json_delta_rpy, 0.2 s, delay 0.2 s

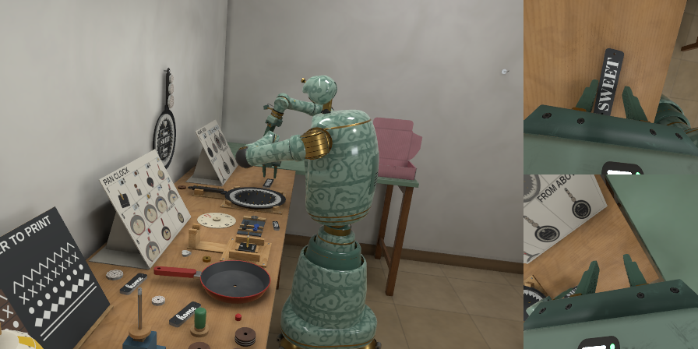R 504 -346 216, 34 -3 -94, -10 -99 0, 44. L 401 -139 50, 5 -31 -95, -98 -18 0, 44. Base. Camera -238 1773 631, 32 -90 -28, -93 -36 8

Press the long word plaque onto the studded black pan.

{"left": {"position": {"x": 1.4, "y": -0.2, "z": -14.2}, "grip": 0.55}}
